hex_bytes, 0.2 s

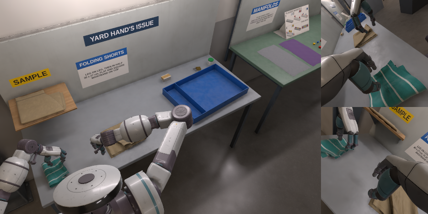R -375 1385 896, -1 100 1, -73 -1 68, 49, tips 21 23 153, 30 93 155, 6 93 155. L -653 1436 830, -8 100 -4, -85 -9 -53, 48, tips 21 -24 153, 30 -92 155, 6 -92 155. Base. Camera 2328, 2 73 68, 100 -2 0

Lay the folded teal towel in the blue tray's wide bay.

8008008008008008009588008008008008008008008008008328B27D893F8027F192A7FE8188008007E48008007E7800800800800
